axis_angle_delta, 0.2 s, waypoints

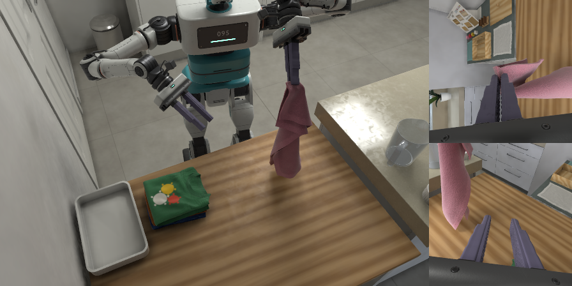R 564 -146 1136, 61 61 -50, 71 -70 0, 34. L 607 111 1297, 81 -13 -57, -58 -26 -77, 4. Base. Camera 1306 -240 1952, -62 10 -78, 19 98 -2

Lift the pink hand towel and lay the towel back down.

right position: 0.0 -1.2 0.0; rotation: -0.01 -0.03 -1.00 1.3
left position: 0.5 -1.4 0.1; rotation: 0.03 -0.03 -1.00 1.2; gripper: 0.0
base: -0.4 0.0 0.7
